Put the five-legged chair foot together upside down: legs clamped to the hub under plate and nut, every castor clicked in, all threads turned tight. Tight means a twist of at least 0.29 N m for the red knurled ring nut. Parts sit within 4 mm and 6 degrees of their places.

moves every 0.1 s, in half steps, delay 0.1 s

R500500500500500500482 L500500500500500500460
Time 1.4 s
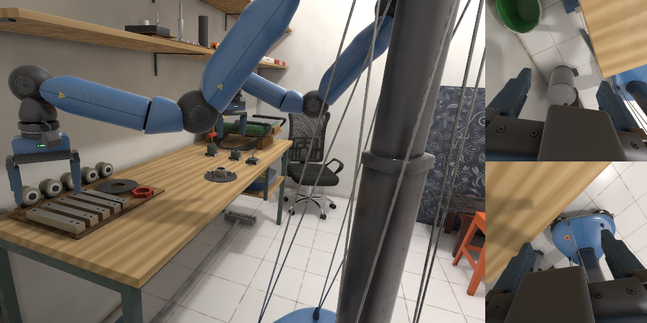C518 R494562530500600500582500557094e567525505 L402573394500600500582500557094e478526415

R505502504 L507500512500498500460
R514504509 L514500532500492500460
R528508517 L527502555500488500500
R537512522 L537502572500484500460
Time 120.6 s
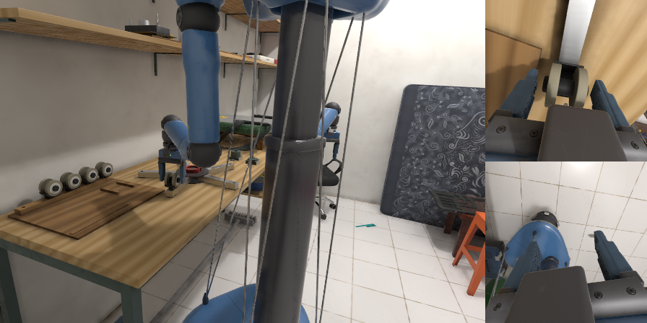C518 R609597592500600500600500497076e564560530 L437610524500600500598500481077e477560455

L496424498
L471438490
L439462480499502498500
L408484470497506500500
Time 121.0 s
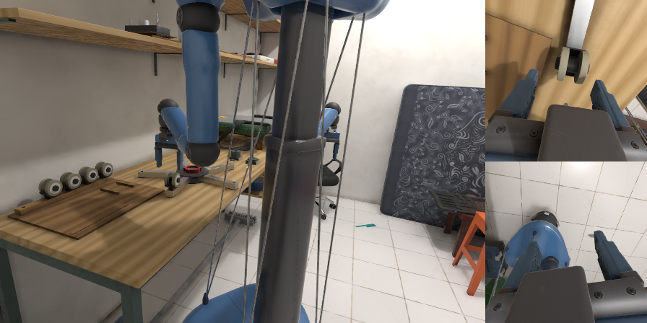C518 R609597592500600500600500497076e564560530 L432596522500600500598500481077e476560458

L388498465497506500500
L382504460498506501500
L380504459497506503500
L380504461497506503500
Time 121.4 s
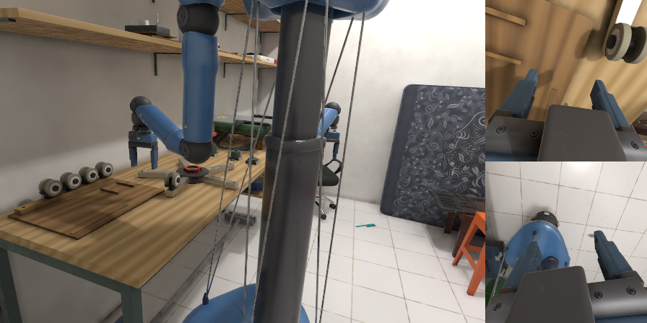C518 R609597592500600500600500497076e564560530 L408595514500600499597499476077e470561467

L380504461497506503500
L380504461497506503500
L380502461498506501500
L379502460498506501500
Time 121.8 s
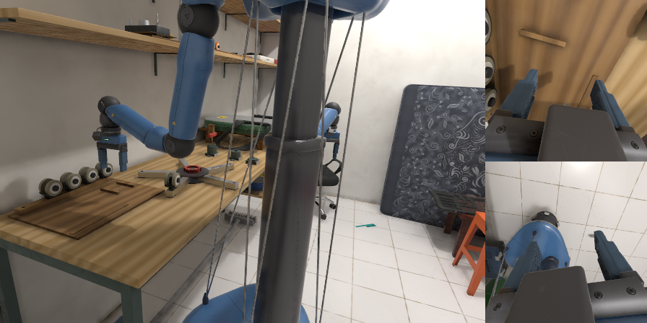C518 R609597592500600500600500497076e564560530 L382596505500600497596500472077e455559474

L382504460497506503500
L380504461497506503500
L381504463498506504500
L387504463498504504500
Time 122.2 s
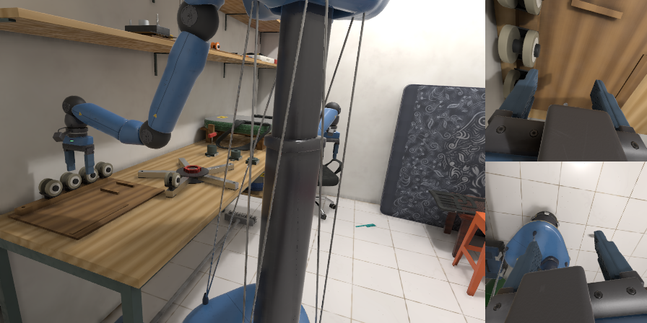C518 R609597592500600500600500497076e564560530 L356596497499600496595499468077e435553477

L401504468498504501500
L427510477498504501500
L455518486
L479514494
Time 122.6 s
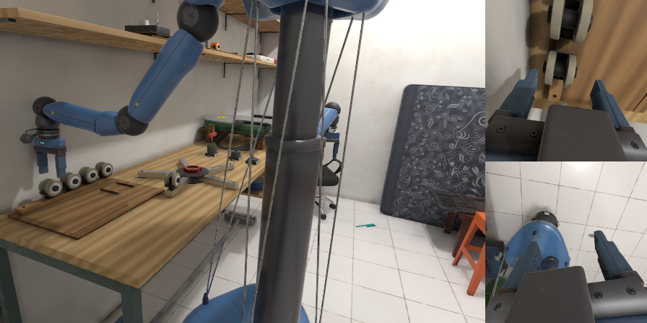C518 R609597592500600500600500497076e564560530 L337598490499600495594499465077e418543478

hold
hold
L500500500
L498502501
